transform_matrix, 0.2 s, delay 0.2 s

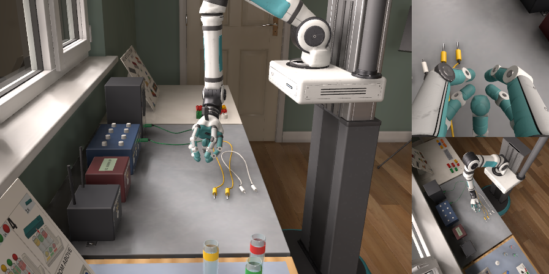R 441 136 813, 25 72 -64, 38 -69 -62, 26, tips 0 -26 147, 23 -8 147, 10 13 146, 12 -17 93, -15 -6 146. Base. Camera 625 1409 1357, -14 -93 -35, -99 14 1
matrix: 0.888 0.383 0.254 0.441 0.090 -0.687 0.721 0.136 0.451 -0.618 -0.645 0.813; gripper: 0.026; thumb: 0.000 -0.026 0.147; index: 0.023 -0.008 0.147; middle: 0.010 0.013 0.146; ring: 0.012 -0.017 0.093; little: -0.015 -0.006 0.146
base: 0.000 0.000 0.000

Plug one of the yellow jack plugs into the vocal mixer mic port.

matrix: 0.819 0.573 0.020 0.418 0.354 -0.532 0.769 0.184 0.452 -0.623 -0.639 0.799; index: 0.023 -0.007 0.147; middle: 0.011 0.012 0.146; little: -0.016 -0.006 0.146
